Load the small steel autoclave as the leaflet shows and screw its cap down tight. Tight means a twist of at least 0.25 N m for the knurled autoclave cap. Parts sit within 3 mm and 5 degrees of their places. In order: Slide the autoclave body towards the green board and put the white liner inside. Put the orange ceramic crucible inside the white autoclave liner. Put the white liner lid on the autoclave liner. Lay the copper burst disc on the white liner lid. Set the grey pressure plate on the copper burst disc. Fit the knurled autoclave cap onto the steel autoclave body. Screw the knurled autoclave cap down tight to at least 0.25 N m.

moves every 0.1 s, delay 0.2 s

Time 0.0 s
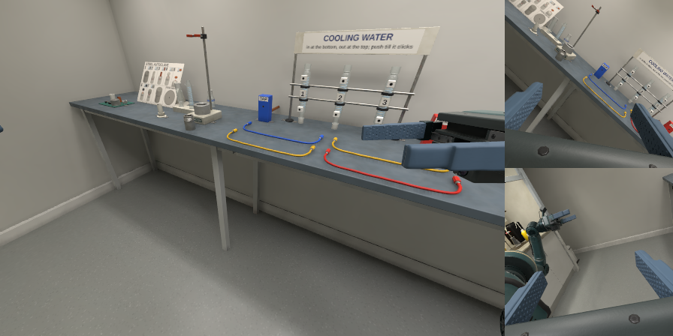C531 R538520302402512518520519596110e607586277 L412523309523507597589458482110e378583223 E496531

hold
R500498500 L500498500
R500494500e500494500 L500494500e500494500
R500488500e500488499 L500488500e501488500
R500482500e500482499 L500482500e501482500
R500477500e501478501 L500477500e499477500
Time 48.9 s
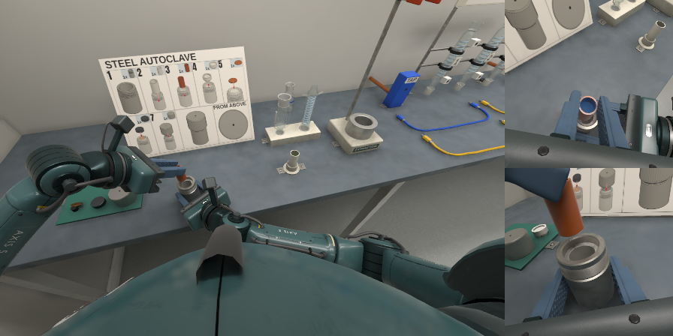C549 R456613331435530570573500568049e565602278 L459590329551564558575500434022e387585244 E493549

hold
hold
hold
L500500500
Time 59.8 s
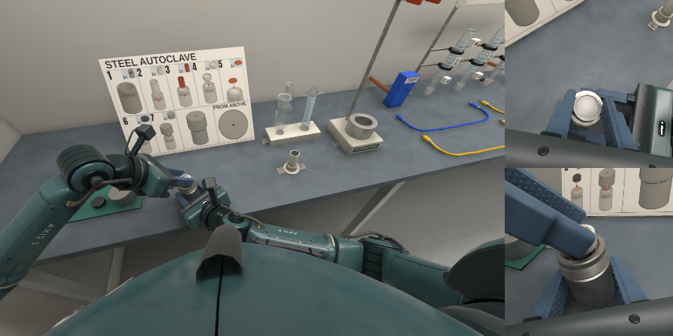C549 R456613331435530570573500568049e565602278 L460599329544575549575500434033e391588248 E493549

hold
hold
L500501500500500500510
L500501500500500500508
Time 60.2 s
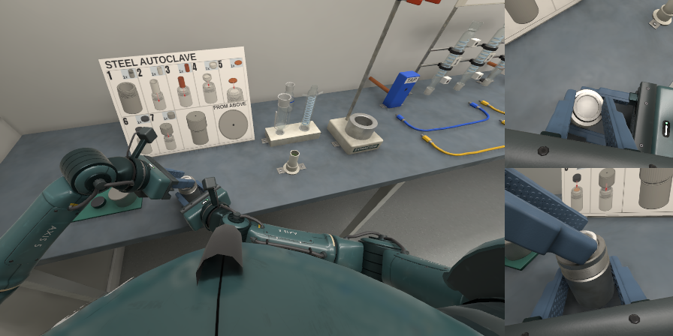C549 R456613331435530570573500568049e565602278 L460600329544575550575500434033e391589248 E493549

hold
hold
L501500499
L500498498
L498494497
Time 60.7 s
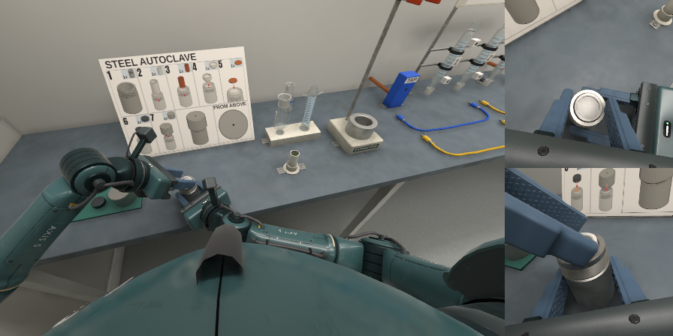C549 R456613331435530570573500568049e565602278 L460600329544575550575500434041e391588248 E493549

L492489496498498501500
L485486496496496502500
L475489496493493502500e492490501
L465494497491490503500e490489499
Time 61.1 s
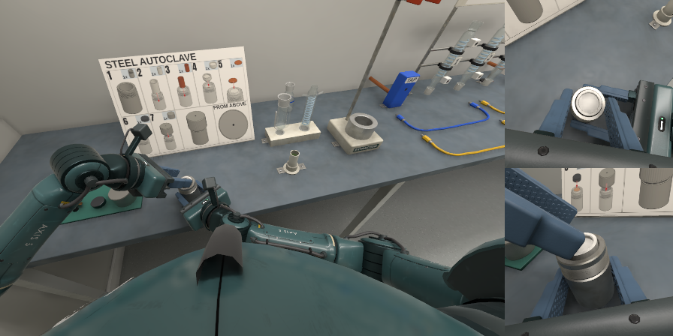C549 R456613331435530570573500568049e565602278 L455596327541577548577498437041e389586248 E493549

L459501497489488504500
L456504497488488505500
L455506497488488505500
L455507497488487505500
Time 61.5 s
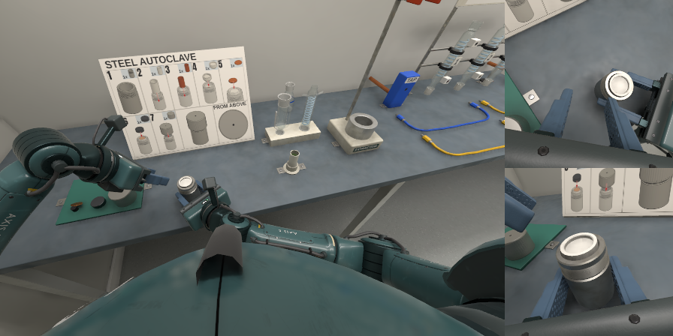C549 R456613331435530570573500568049e565602278 L437596326528587540587494452041e384581247 E493549

L454508496487487505500
L454507496487487505500
L455506496488487505500
L456506496488487505500
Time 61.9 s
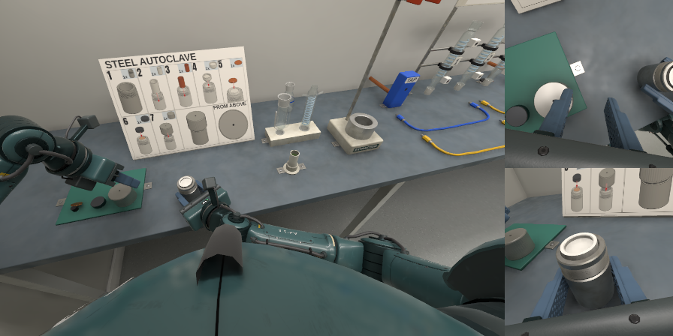C549 R456613331435530570573500568049e565602278 L417600325515595527595493471041e379575246 E493549

L455507496488487504500
L457507496488488504500
L458506495488488505500e494485505
L460506496490489505500
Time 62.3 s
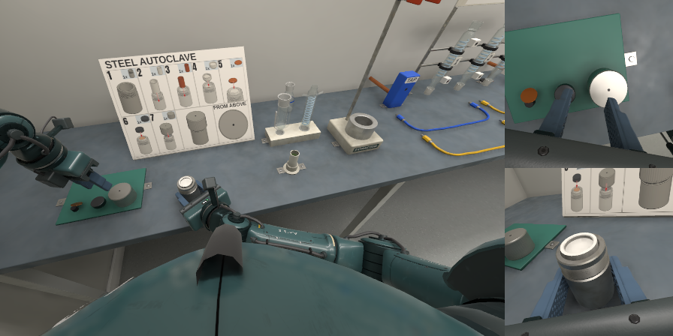C549 R456613331435530570573500568049e565602278 L400602324507599513599495488041e377570247 E493549

L464508497492492504500
L472509497494495502500
L482506498497497501500
L490504499499498501500
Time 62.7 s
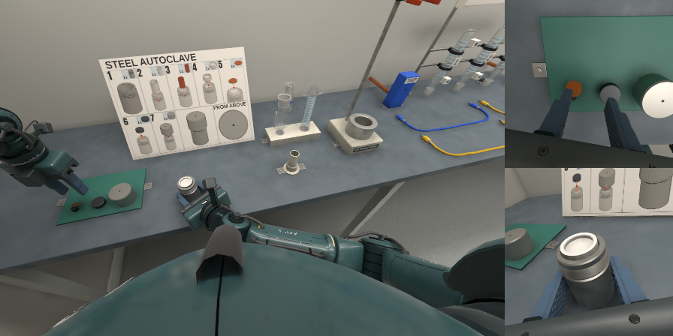C549 R456613331435530570573500568049e565602278 L384606322501600500600499502041e376566248 E493549

hold
hold
hold
hold
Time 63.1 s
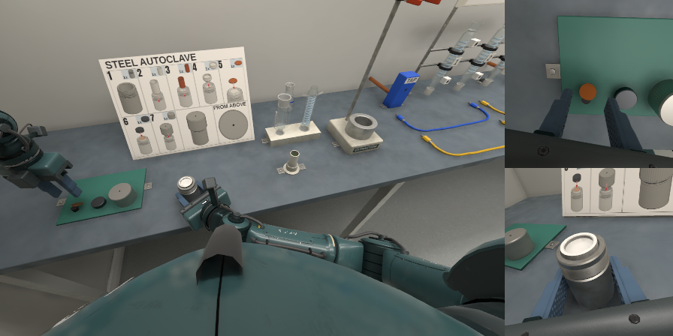C549 R456613331435530570573500568049e565602278 L382607322500600500600500503041e375566248 E493549

L500503500
L500508500500501500500
L500514500
L500517500500501500500
L500516499
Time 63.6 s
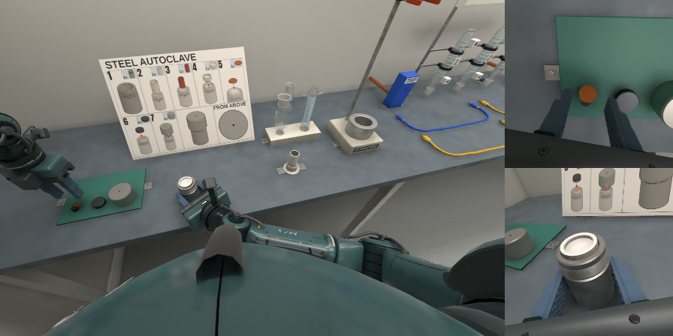C549 R456613331435530570573500568049e565602278 L382610322500600500600500502041e376567248 E493549

L500514499501501500500
L500509500
L500505500
hold
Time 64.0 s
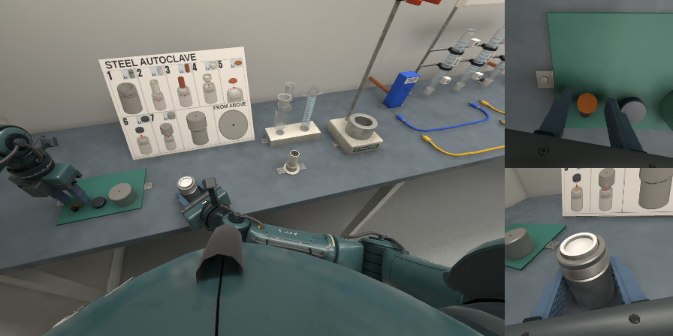C549 R456613331435530570573500568049e565602278 L382617322500600500600500501041e376568247 E493549

hold
L500499500500500500480
hold
L500500500
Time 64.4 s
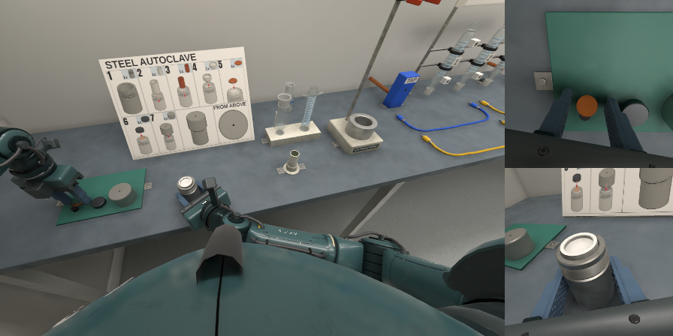C549 R456613331435530570573500568049e565602278 L382617322500600500600500501038e376569247 E493549

hold
hold
hold
L500500500500500500494
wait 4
L500496500
L501490500
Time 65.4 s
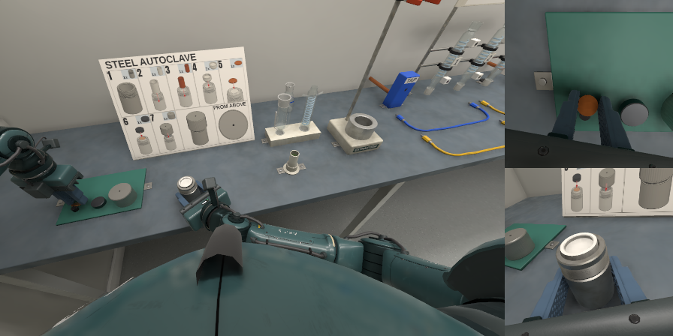C549 R456613331435530570573500568049e565602278 L382617322500600500600500501024e376569247 E493549

L503480500502502499500
L507472501504505499500
L517469502506507498500
L529472503508509497500
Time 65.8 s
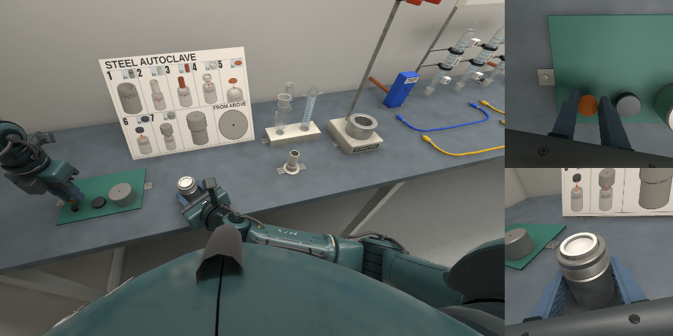C549 R456613331435530570573500568049e565602278 L384609322501600503600499497024e375566246 E493549

L541479504509511496500e501504499
L549484505510512496500e505509502
L552487506510512496500
L552488505510512496500
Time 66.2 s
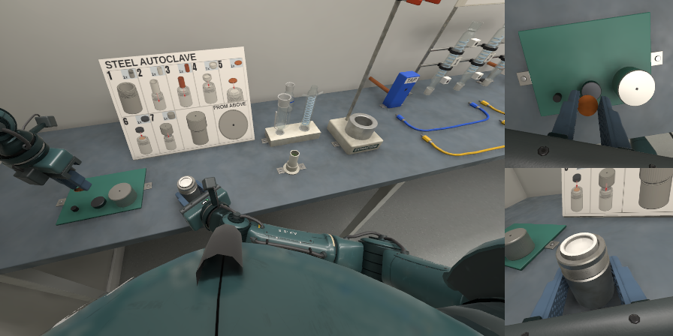C549 R456613331435530570573500568049e565602278 L400599324507598516598496482024e375567246 E493549

L552490505510512495500
L551491505511513495500
L548495505511513495500
L546498505512514495500
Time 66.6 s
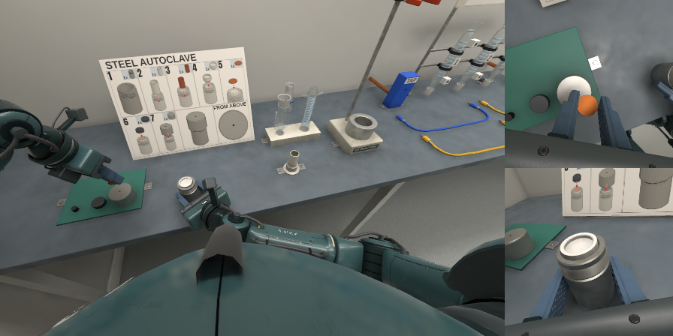C549 R456614331435530570573500568049e565602278 L425594326519593531592494461024e378571249 E493549

L545500504512514495500
L544499504511513496500e512517505
L542500504510512496500e514518507
L540502503509511496500
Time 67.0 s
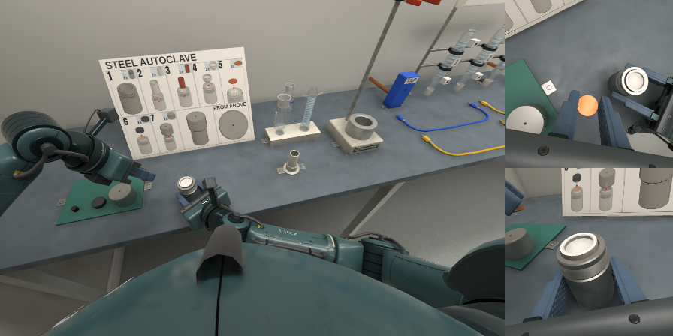C549 R456613331435530570573500568049e565602278 L442594328530587540583497444024e383578252 E493549

L534504502507508497500
L527505502504504498500
L517506502502502499500
L508506501501501500500
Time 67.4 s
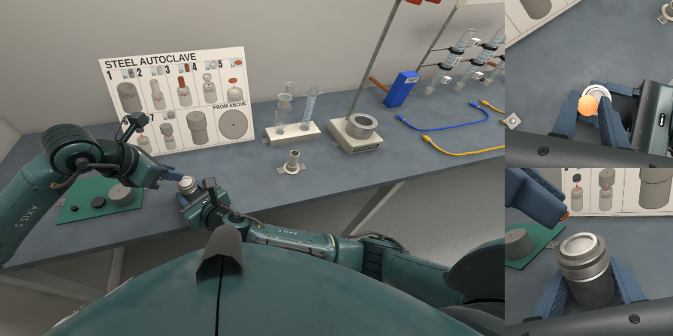C549 R456613331435530570573500568049e565602278 L457595329539581544576499435024e389583255 E493549

L503505500
L501504500
hold
hold
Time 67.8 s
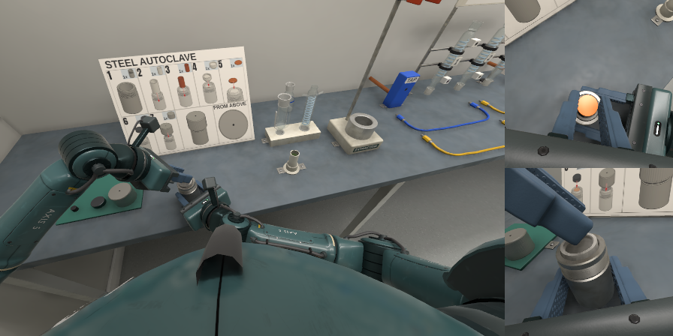C549 R456613331435530570573500568049e565602278 L460597329540580545575500434024e390585255 E493549

hold
L499501499
L499502498
L500504498
L500505499
L500505499
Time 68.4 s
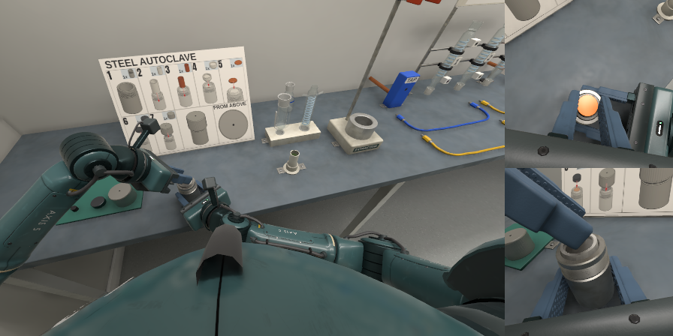C549 R456613331435530570573500568049e565602278 L459598329539580545575500434024e390585254 E493549

L500503499
hold
L500501500
hold
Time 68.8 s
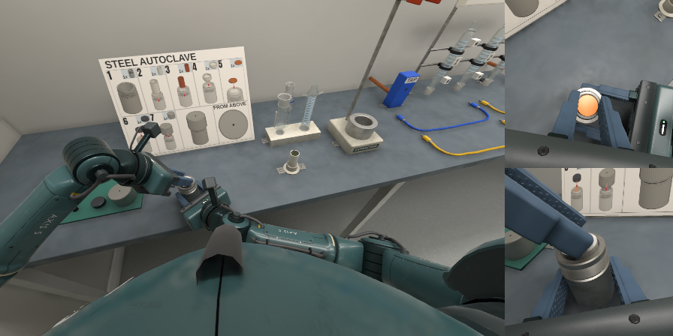C549 R456613331435530570573500568049e565602278 L459600328540580545575500434024e390585253 E493549

L500500500
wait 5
L500500500501500500510
L500500500501501500509
hold
L501500500
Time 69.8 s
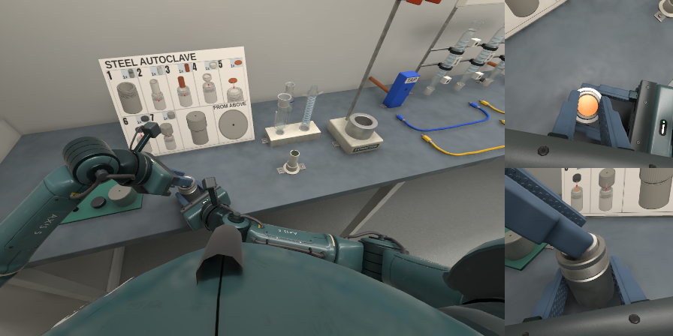C549 R456613331435530570573500568049e565602278 L459599328540580545575500434032e390585253 E493549

hold
L500497499
L498494498500500500517
L493490497500499500500
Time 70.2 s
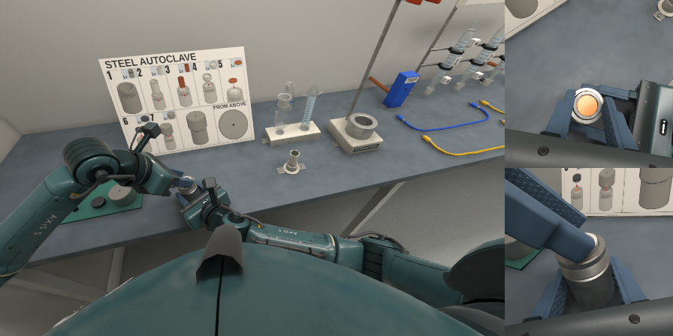C549 R456613331435530570573500568049e565602278 L460600328540580545575500433033e390585253 E493549

L488487496
L476488495502499499500
L463493493503498498500
L454500492503497497500
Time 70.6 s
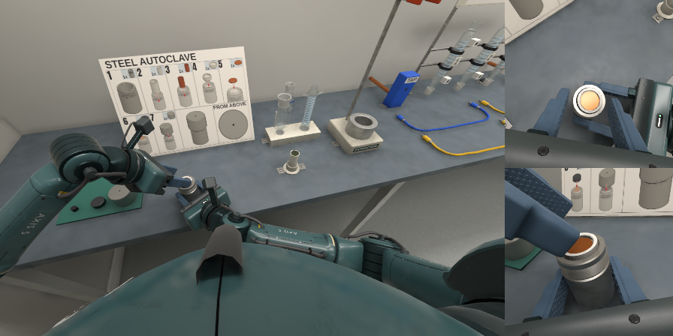C549 R456613331435530570573500568049e565602278 L455595327540580546575500434050e385581250 E493549

L451505493504497497500
L451508494504497498500e480472454
L451509494504497498500e485471458
L450509493504497497500e490473462
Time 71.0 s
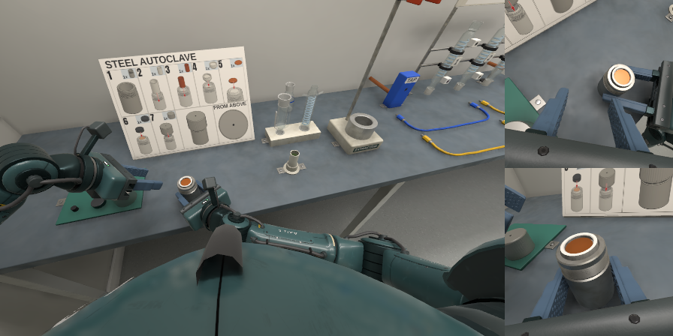C549 R456613331435530570573500568049e565602278 L435595324541575552578500438050e375570230 E493549

L450509493503497497500e497485467
L451510493503497498500
L452511493503496498500
L459511494503497498500
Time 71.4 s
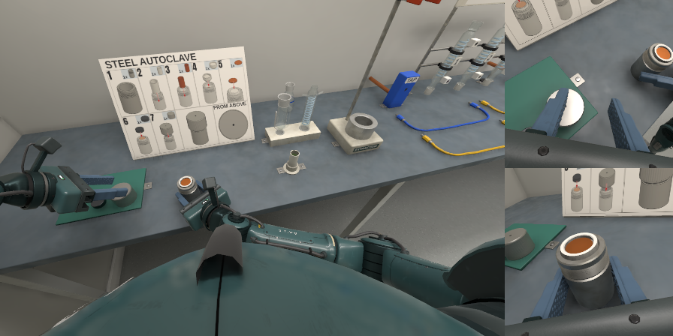C549 R456613331435530570573500568049e565602278 L413599322541570558581500442050e373563215 E493549

L468510495
L479508497501499500500
L488505498
L495502499
